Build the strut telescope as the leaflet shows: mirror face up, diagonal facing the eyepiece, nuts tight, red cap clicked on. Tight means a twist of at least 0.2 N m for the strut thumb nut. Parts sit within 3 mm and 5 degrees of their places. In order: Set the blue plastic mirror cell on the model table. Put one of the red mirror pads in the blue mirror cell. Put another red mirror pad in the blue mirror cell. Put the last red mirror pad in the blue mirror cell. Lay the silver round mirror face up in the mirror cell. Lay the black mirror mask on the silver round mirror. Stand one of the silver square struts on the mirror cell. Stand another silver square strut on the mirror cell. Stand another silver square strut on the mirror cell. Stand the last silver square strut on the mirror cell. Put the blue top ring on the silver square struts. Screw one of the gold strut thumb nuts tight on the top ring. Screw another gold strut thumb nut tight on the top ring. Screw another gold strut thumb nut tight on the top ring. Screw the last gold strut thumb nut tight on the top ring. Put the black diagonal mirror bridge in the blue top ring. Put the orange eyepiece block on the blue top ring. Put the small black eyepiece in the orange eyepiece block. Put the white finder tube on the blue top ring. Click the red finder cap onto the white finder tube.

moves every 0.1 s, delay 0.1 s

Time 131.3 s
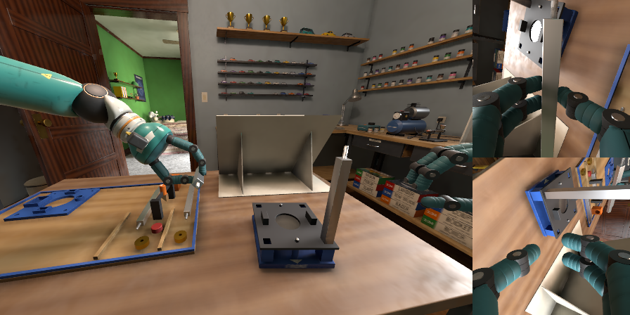C517 R579531309425559529445419521022t500480646i512519646m488519646e627493218 L480536332579561503443575466010t500512644i512486646m488486646e379477284 E519517

L546489503475485483500
L546490502474486484500
L547490502473488484500
L547489503473490483500e527522515
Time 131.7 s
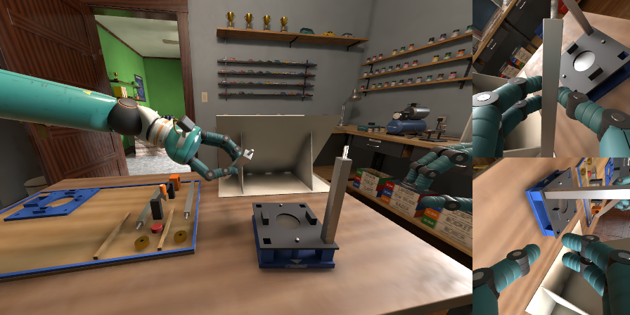C517 R579531309425559529445419521022t500480646i512519646m488519646e626493218 L501531333591541504474565428010t500512644i512486646m488486646e388487291 E519517

L547489503473491483500e530520515
L546490503473492484500e532522512
L546494503473494484500e535529508
L545499503474495484500e537536504
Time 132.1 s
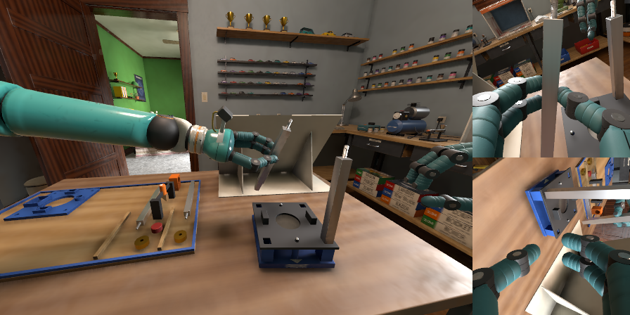C517 R577530307425559531445419522022t500480646i512519646m488519646e623493214 L520525333598519503496533406010t500512644i512486646m488486646e399496298 E519517

L538505502479497487500e534535500
L529506501485498491500e528528497
L516503501492499495500
hold
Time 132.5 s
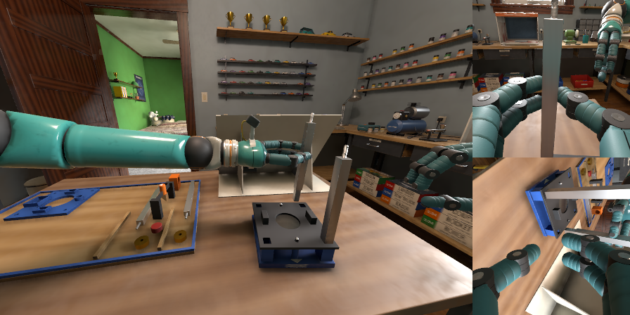C517 R577531307425559531445419522022t500480646i512519646m488519646e623493214 L537525334600501504504501400010t500512644i512486646m488486646e413509299 E519517

hold
hold
L500504499501499500500
L501508498501498499500
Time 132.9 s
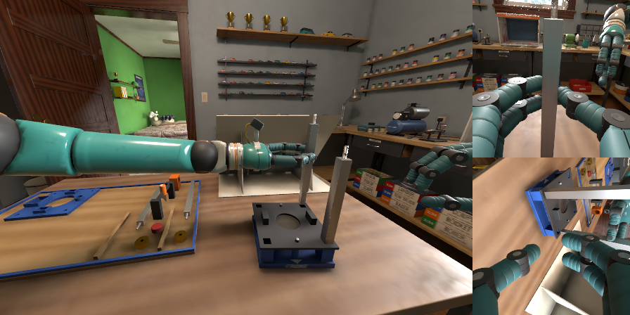C517 R579531309425559529445419521022t500480646i512519646m488519646e627493218 L540526337600500506506499400010t500512644i512486646m488486646e417511298 E519517

L501509499
L500507500
L500506500
L500507500
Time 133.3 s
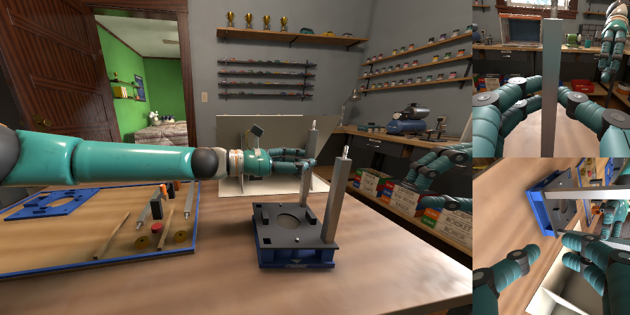C517 R579531310425559529445419521022t500480646i512519646m488519646e626493218 L540530336600499508508500400010t500512644i512486646m488486646e418514297 E519517

L500509500
L500509500t500473485i500526487m500525487
L500509500
L500508500
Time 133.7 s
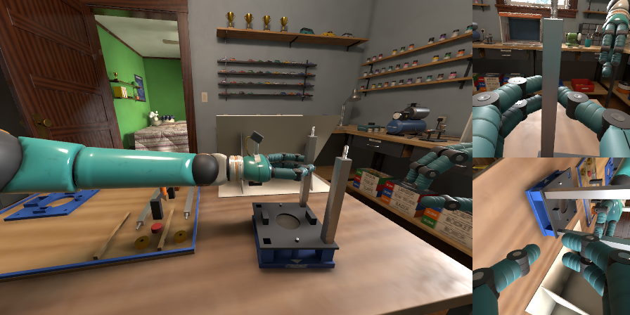C517 R579531309425559529445419521022t500480646i512519646m488519646e626493218 L540533336600499508508500400010t500512644i512486646m488486646e418516296 E519517

L500509500
L500508500
L500505500
hold
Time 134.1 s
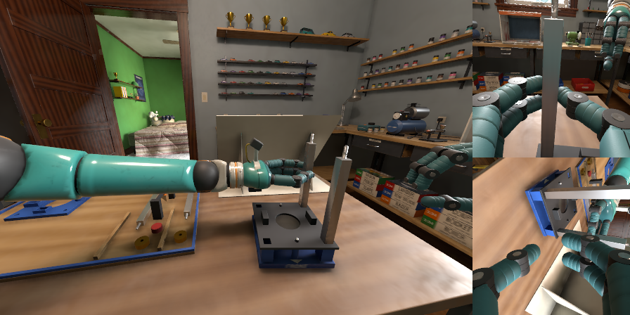C517 R579531309425559529445419521022t500480646i512519646m488519646e626493218 L540537336600499508508500400010t500513645i512486646m488486646e420519295 E519517

hold
Lt500479490i500520491m500519491
Lt500493497i500507497m500507497
Lt500501500i500499500m500499500
Lt500502500i500498500m500498500
Lt500503500i500497500m500497500
Lt500503500i500497500m500497500
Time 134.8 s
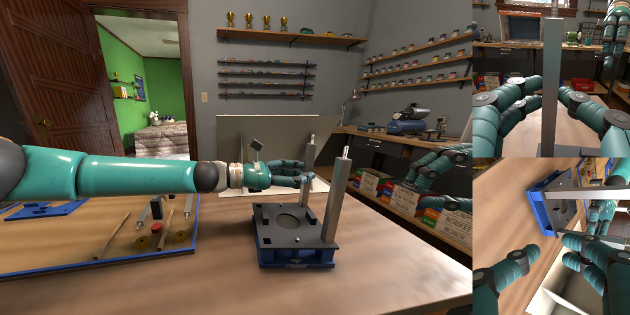C517 R579531309425559529445419521022t500480646i512519646m488519646e627493218 L540537336600499508508500400014t500515645i512484647m488484646e420519295 E519517

Li500497500m500497500
Lt500503500m500499500
Lt500503500m500499500
hold
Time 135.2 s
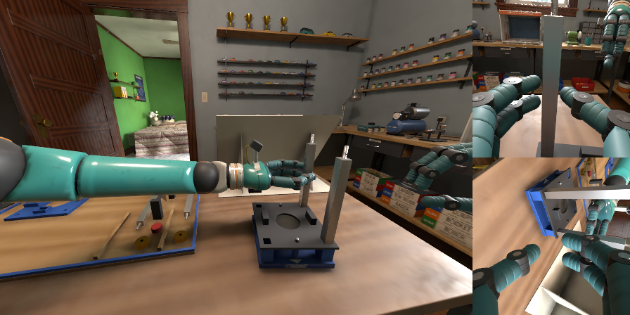C517 R579531309425559529445419521022t500480646i512519646m488519646e627493218 L540537336600499508508500400021t500519645i512481647m488481646e420519295 E519517

L499500500t500502500
L493500499m500499500
L485500499t500505500i500496500m500495500
L482500499t500513500i500487500m500487500
L480499500502501502500t500520500i500479500m500480500
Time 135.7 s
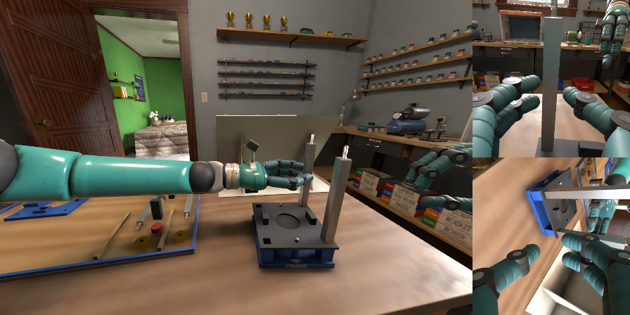C517 R579531309425559529445419521022t500480646i512519646m488519646e626493218 L536537336600499508508500400028t500523645i512479647m488478646e415518293 E519517

L473497501505501506500t500525500i500474500m500475500
L464494503508501510500t500527500i500472500m500472500
L455492504511502513500t500522500i500477500m500477500
L449492505513503516500t500514500i500486499
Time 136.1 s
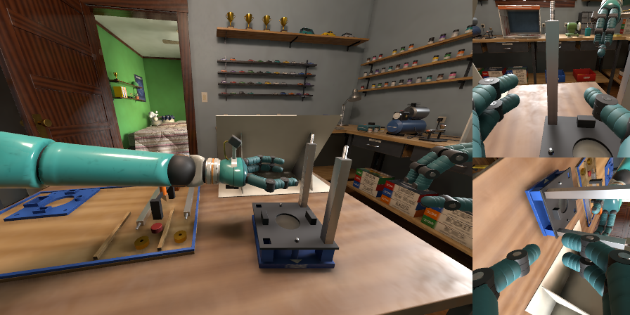C517 R579531309425559529445419521022t500480646i512519646m488519646e626493218 L525536336599507507507507400078t500548646i512453647m488454647e406511294 E519517

L447495505514504519500
L449498505516506521500
L452501504517508522500
L456503504516509522500m500499500e486456495
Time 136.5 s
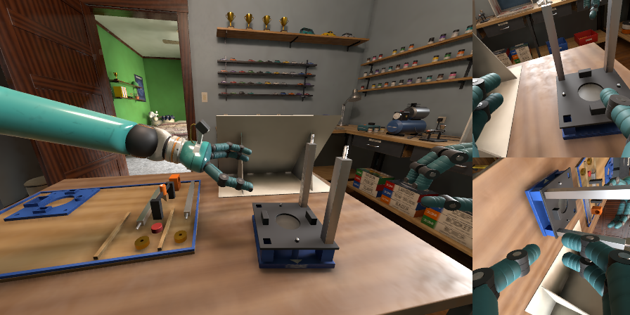C517 R579531309425559529445419521022t500480646i512519646m488519646e627493218 L502535338594532506496529404105t500562646i512440647m488440647e391487294 E519517

L456504505516510522500
L457505504515511522500
L457505504514512523500
L458505504512513523500
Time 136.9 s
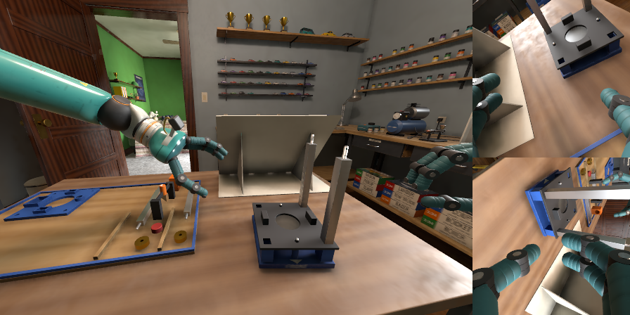C517 R579531310425559529445419521022t500480646i512519646m488519646e626493218 L483537339580560504471545416106t500562646i512439646m488439647e386470291 E519517

L457505505511515523500
L457505505511516522500
L457505504510516522500
L458506504508517522500
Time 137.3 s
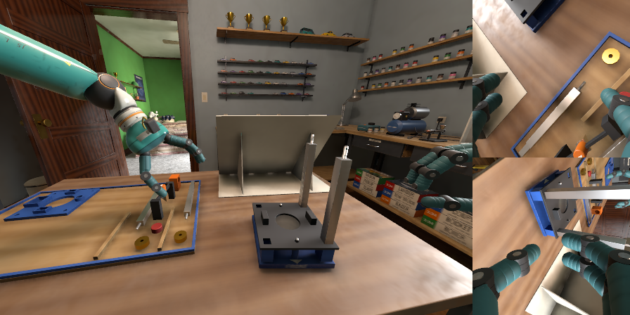C517 R579531310425559529445419521022t500480646i512519646m488519646e626493218 L463540341556583502439544434106t500562646i512439646m488439647e384461289 E519517

L458505504506518522500
L459506504505519522500
L459509504504519521500
L461512504503518520500
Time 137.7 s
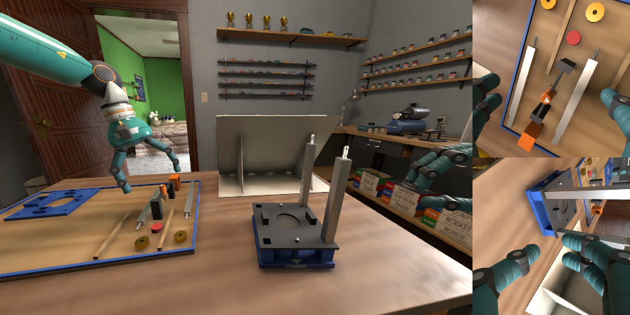C517 R579531310425559529445419521022t500480646i512519646m488519646e626493218 L444543342527596500413525458106t500562646i512439646m488439647e385458288 E519517

L467513503502515517500
L475513502501511513500
L486509501500506508500
L496503501
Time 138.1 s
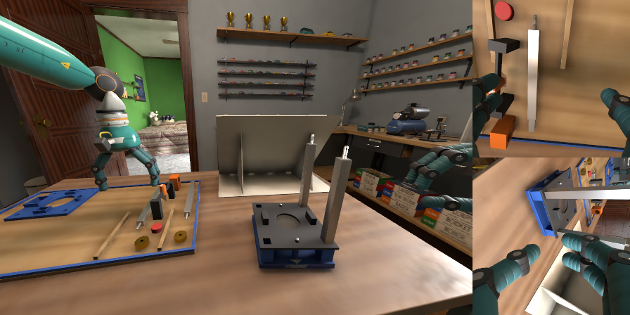C517 R579531309425559529445419521022t500480646i512519646m488519646e626493218 L429548343503600499402503480106t500562646i512439646m488439647e386459290 E519517

hold
L500500500
L500501502
L498506510
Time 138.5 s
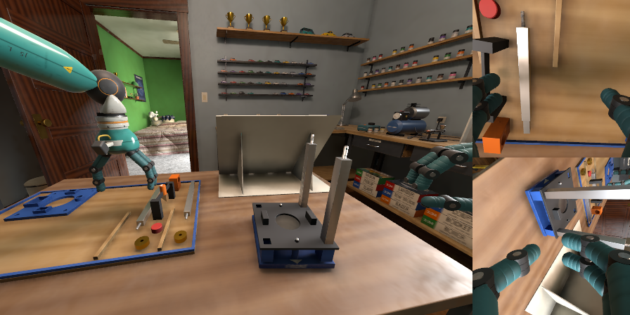C517 R579531309425559529445419521022t500480646i512519646m488519646e626493218 L428549344500600499402500482106t500562646i512439646m488439647e386459290 E519517

L497512518
L497518514
L499521506
L500522501
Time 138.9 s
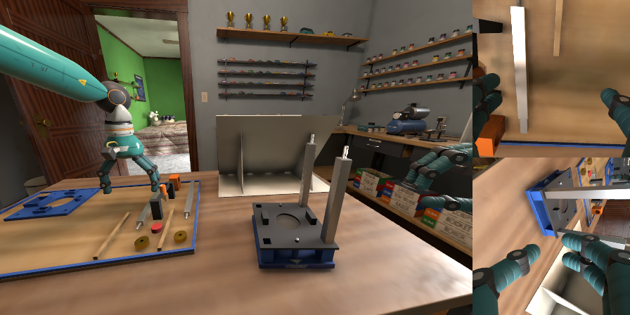C517 R579531310425559529445419521022t500480646i512519646m488519646e626493218 L427555349500600499402500482106t500562646i512439646m488439647e389463293 E519517

L500522499
L500523500e505507504
L500521500
L501512500
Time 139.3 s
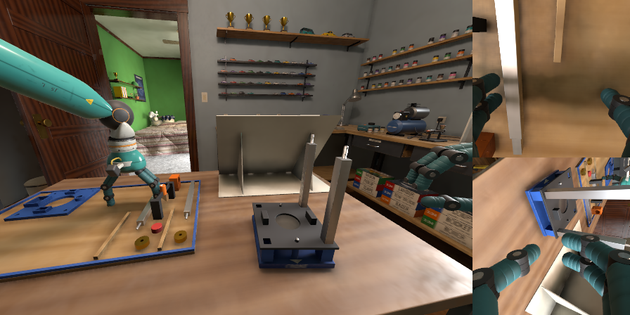C517 R579531309425559529445419521022t500480646i512519646m488519646e627493218 L426565349500600499402500482106t500562646i512439646m488439647e392467295 E519517

hold
hold
Lt500495500i500505500m500504500
Lt500488500i500512500m500512500
Li500513500
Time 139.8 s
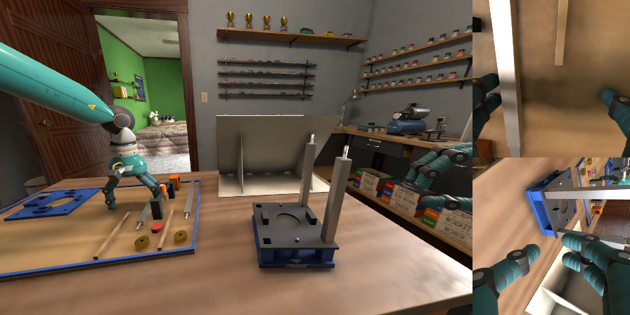C517 R579531310425559529445419521022t500480646i512519646m488519646e627493218 L427567349500600499402500482104t500561646i512440646m488440647e392468296 E519517

Lt500492500i500513500m500512500
Lt500495500i500513500m500512500
Lt500496500i500511500m500512500
Lt500495500i500505500m500511500
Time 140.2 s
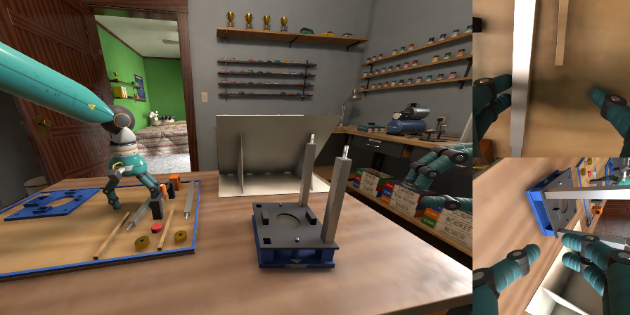C517 R579531310425559529445419521022t500480646i512519646m488519646e627493218 L427566349500600499402500482079t500550646i512455646m488453646e392468296 E519517

Lt500493500i500504500m500505500
Lt500491500m500504500
Lt500497500i500505500m500505500
Lt500483498i500516498m500518498
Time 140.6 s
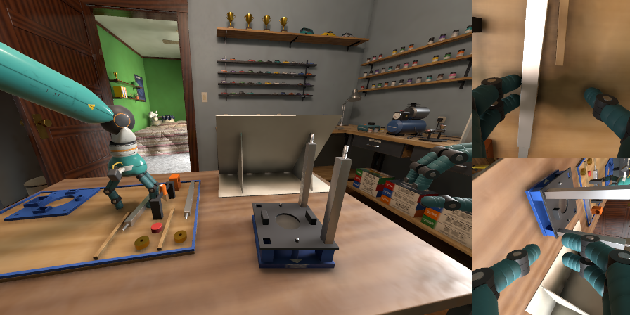C517 R579531309425559529445419521022t500480646i512519646m488519646e626493218 L427566349500600499402500482065t500543646i512462646m488460646e392468296 E519517

Lt500471493i500524495m500526495
Li500524494m500525494
Lt500473489i500523493m500524493
Lt500511505i500490504m500490504
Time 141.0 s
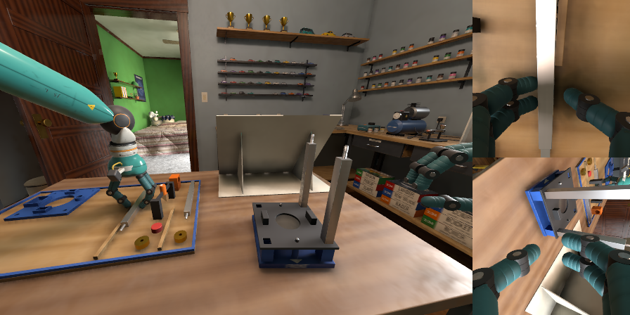C517 R579531309425559529445419521022t500480646i512519646m488519646e627493218 L427567349500600499402500482018t500517641i512482643m488483643e392468296 E519517

Lt500517506i500486505m500484505
Lt500519506i500484504m500481505
Lt500507502i500493502m500492502
Lt500499500i500496501m500499500
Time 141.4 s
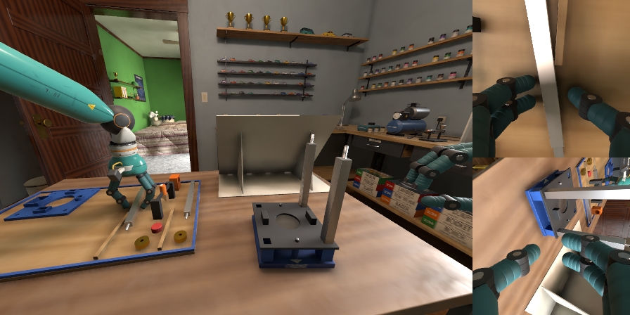C517 R579531309425559529445419521022t500480646i512519646m488519646e627493218 L426566349500600499402500482039t500529646i512474647m488474646e392468296 E519517

L500501500500499500500t500494499i500504500m500505500
L501502499500496500500t500493500i500506500m500506500
L502502497500493500500t500494500
L501502496500491500500t500495500i500506500m500505500
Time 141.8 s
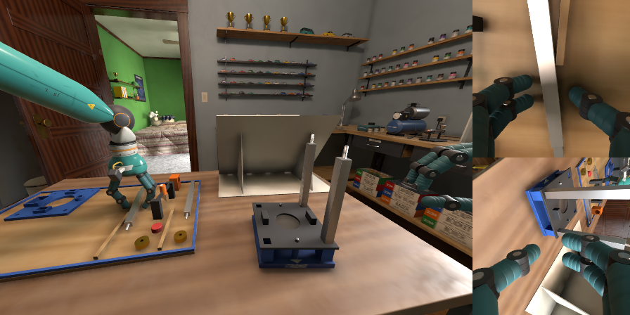C517 R579531309425559529445419521022t500480646i512519646m488519646e626493218 L427566349501600499402500479036t500526646i512473647m488475647e392468296 E519517

L501502496500491500500t500493498i500505499m500506499
L501502496500492501500t500482493i500514495m500515495
L501502497500494501500t500475489i500520493m500520493
Lt500505502i500499501m500497501
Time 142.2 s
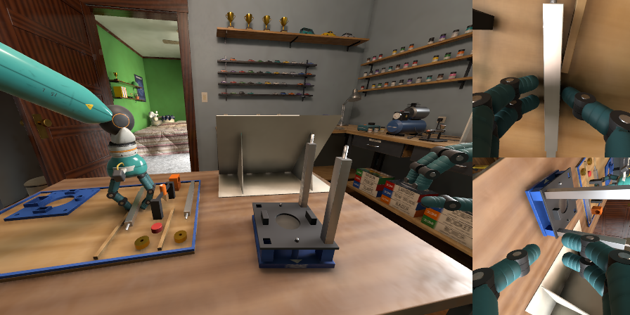C517 R579531309425559529445419521022t500480646i512519646m488519646e627493218 L427567347500600499406500467018t500517644i512481646m488483646e392468296 E519517

Lt500510504i500495503
Lt500511504i500494503m500493503
Li500494502
Lt500506501m500498500
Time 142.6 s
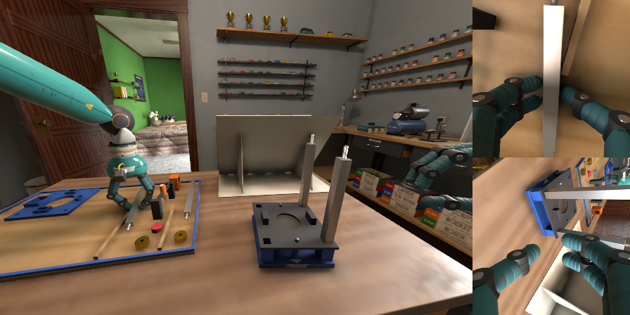C517 R579531309425559529445419521022t500480646i512519646m488519646e627493218 L428566347500600500406500465021t500520645i512482646m488481646e392467296 E519517

L500500500i500496501
hold
Lt500501500
Lt500497499m500501500
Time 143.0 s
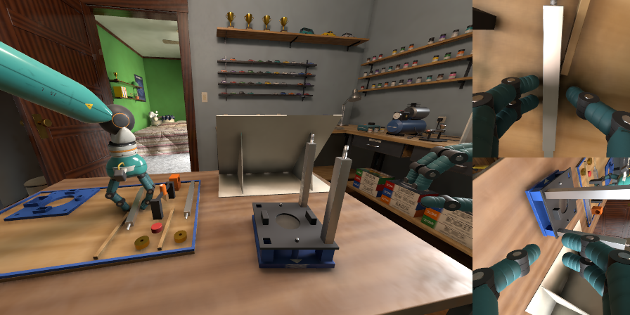C517 R579531310425559529445419521022t500480646i512519646m488519646e627493218 L428566347500600499406500465029t500525646i512479647m488479646e392467296 E519517

hold
Lt500496500i500501500m500502500
L500501500t500496499i500505499m500503500
L500502500t500490497i500510497m500508498
Lt500481492i500518494m500515495
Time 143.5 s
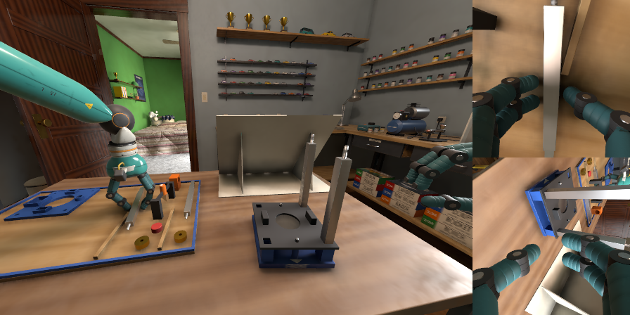C517 R579531310425559529445419521022t500480646i512519646m488519646e627493218 L428566347500600500406500465024t500521645i512480647m488481646e392467296 E519517

Lt500473486i500523490m500522490
Lt500474486i500522490m500520491
Li500522490m500521491
hold
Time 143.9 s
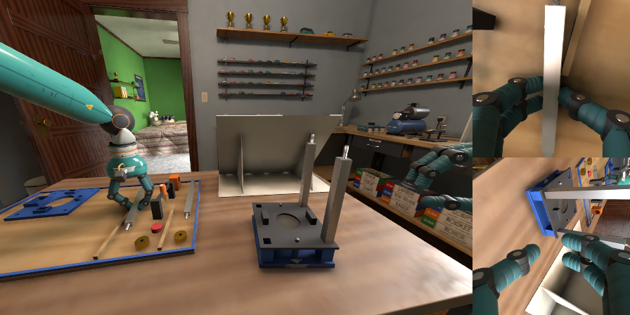C517 R579531309425559529445419521022t500480646i512519646m488519646e627493218 L428567347500600499406500465010t500514643i512487645m488487645e392467296 E519517

Li500523490
Lm500521490
R500500500
hold
hold
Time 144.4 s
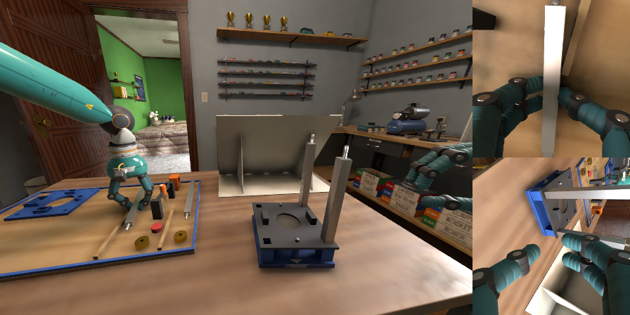C517 R579531309425559529445419521022t500480646i512519646m488519646e627493218 L428567347500600499406500465010t500513643i512487646m488487645e392467296 E519517

hold
L500493500
L500488500
L500490500
hold
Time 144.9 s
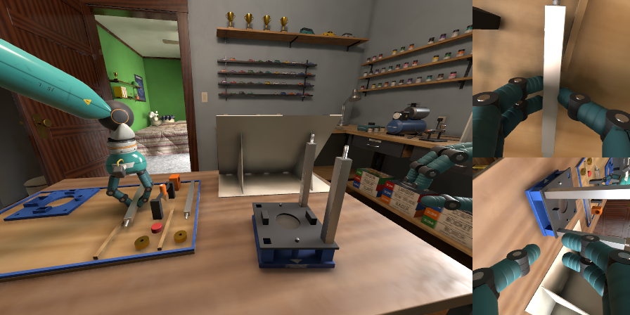C517 R579531309425559529445419521022t500480646i512519646m488519646e627493218 L428563347500600500406500465010t500513643i512487646m488487645e391466295 E519517

hold
hold
L500493500
L500485500
L501482500500499499500
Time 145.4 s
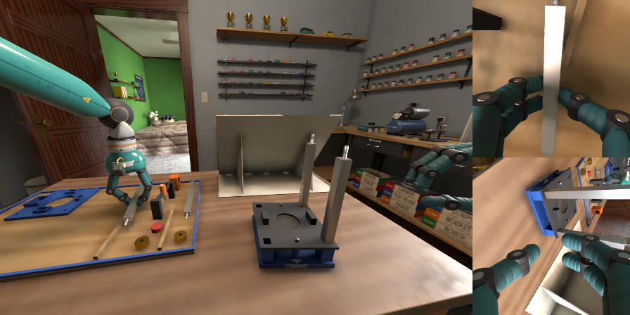C517 R579531310425559529445419521022t500480646i512519646m488519646e627493218 L428562347500600499406500465010t500513643i512487646m488487645e391465295 E519517

L503482499500499498500
L510479499500496495500
L517475498499492491500
L526472496498489486500
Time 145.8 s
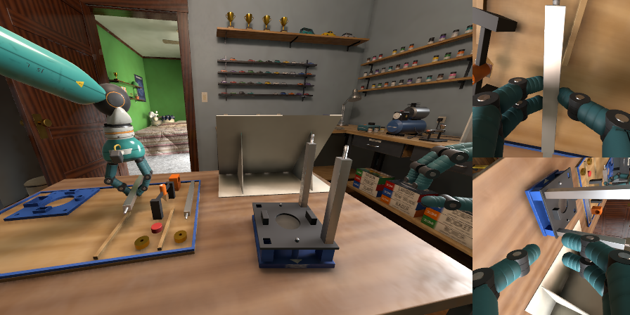C517 R579531310425559529445419521022t500480646i512519646m488519646e627493218 L430554347504600500408503462010t500513643i512487646m488487645e389462293 E519517

L532471495498486482500
L534477494497484480500
L534483495496484479500
L534487495494484479500
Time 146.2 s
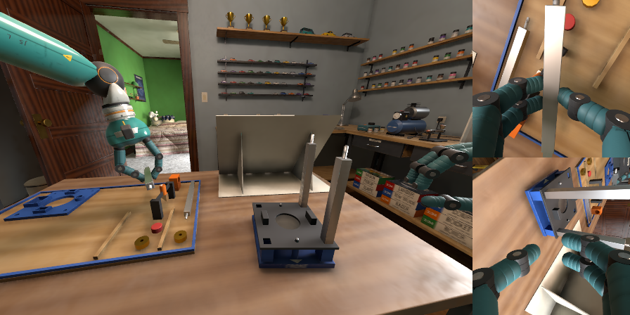C517 R579531309425559529445419521022t500480646i512519646m488519646e627493218 L443542345528596500420523444010t500513643i512487646m488487645e385459289 E519517

L533487495493485479500
L534488494493486478500
L534488494492486478500
L534487495490487478500
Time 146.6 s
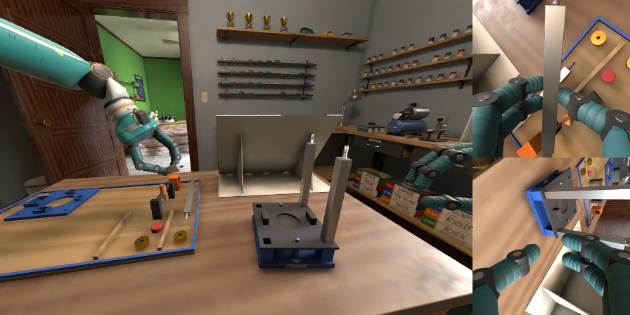C517 R579531309425559529445419521022t500480646i512519646m488519646e627493218 L461536343560580502449539423010t500513643i512487646m488487645e382462287 E519517

L534487495489488478500
L534488495488489478500t500476487i500523488
L534489495488490479500
L535490494487491479500
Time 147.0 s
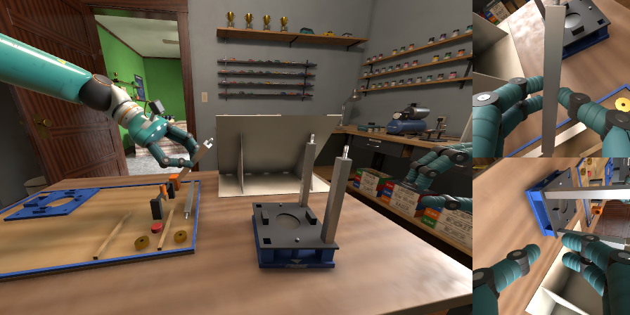C517 R579531309425559529445419521022t500480646i512519646m488519646e627493218 L474530341579561503474538411010t500513643i512487646m488487645e382466287 E519517

L537492494486492478500
L540497494486493478500
L542503494485494478500
L543506493485496479500
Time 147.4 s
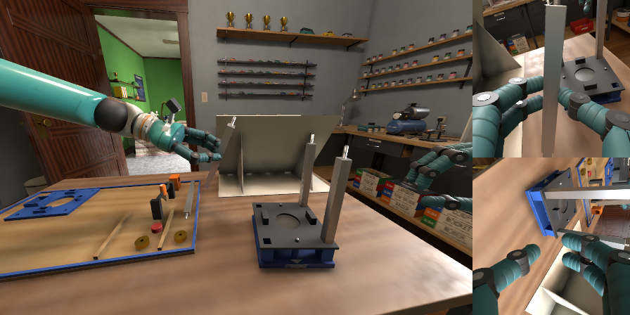C517 R579531310425559529445419521022t500480646i512519646m488519646e627493218 L493526339595530505498521402010t500513643i512487645m488487645e386483291 E519517

L541508494486497480500
L536507494489497483500
L527505496492497487500
L514502498495499493500
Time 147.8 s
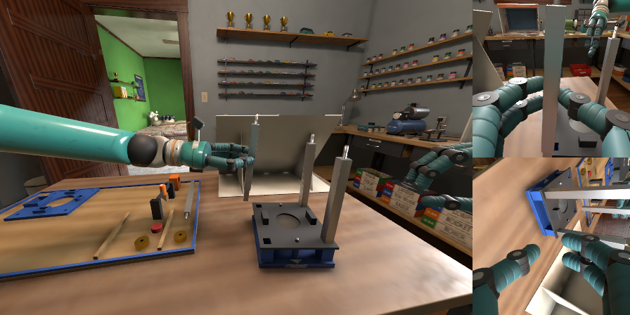C517 R579531310425559529445419521022t500480646i512519646m488519646e627493218 L508529337600506505505503400010t500513643i512487645m488487645e393499292 E519517

hold
hold
hold
hold
hold
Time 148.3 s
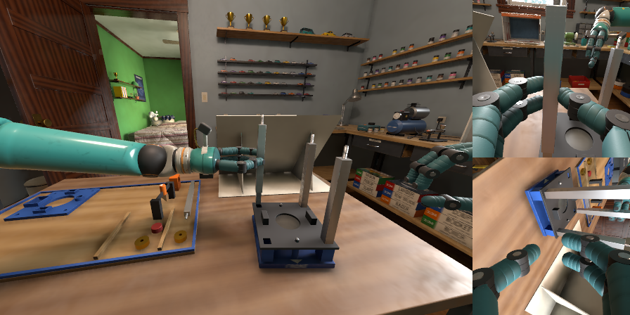C517 R579531309425559529445419521022t500480646i512519646m488519646e627493218 L512529336600500506506499400010t500513643i512487645m488487645e396504292 E519517

L501504499
L502508499
L502508499
L501506500
L500507500
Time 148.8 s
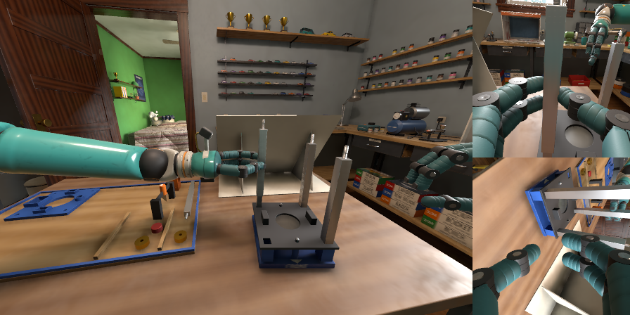C517 R579531310425559529445419521022t500480646i512519646m488519646e627493218 L512532336600501506506499400010t500513643i512487645m488487645e397506291 E519517

L500508500
L500508500
L500508500
L500509500t500477488
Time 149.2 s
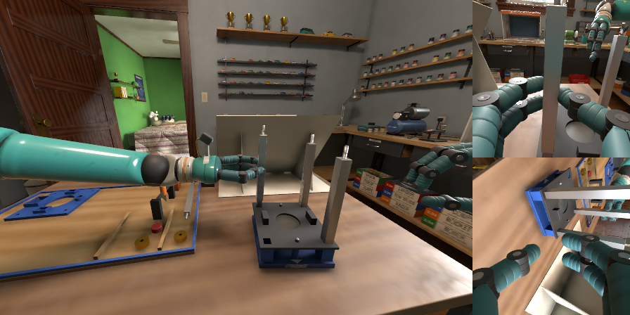C517 R579531309425559529445419521022t500480646i512519646m488519646e627493218 L513535336600501506506499400010t500513643i512487645m488487645e398508291 E519517

L500509500
L500508500
L500507500
L500505500
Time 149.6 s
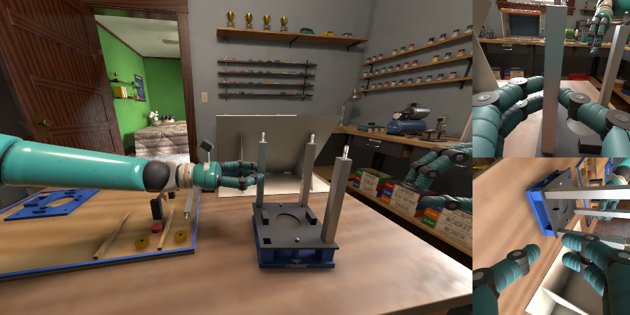C517 R579531309425559529445419521022t500480646i512519646m488519646e627493218 L513538336600501506506499400010t500514643i512487645m488487645e399510291 E519517

hold
L500502500500499500500
hold
L500502500500500500500
